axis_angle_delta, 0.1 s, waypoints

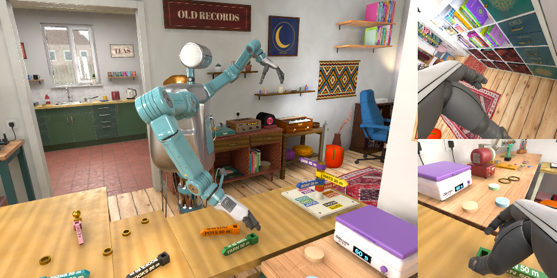R 319 -527 70, 48 38 -79, 62 -79 0, 30, tips 15 16 124, 15 78 125, 6 44 75. L 468 229 495, 0 0 -100, -100 0 0, 96, tips 15 12 123, 21 -106 124, 4 -106 125. Base. Camera 278 -1252 559, -12 96 -26, 99 11 -3

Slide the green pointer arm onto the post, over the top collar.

right position: -0.2 0.0 -0.2; rotation: 0.26 -0.14 -0.95 0.6; gripper: 3.0; thumb: 0.0 0.0 0.1; index: 0.0 0.0 0.0; middle: 0.0 0.0 0.0
left position: 0.0 0.0 0.0
base: 0.0 0.0 0.0
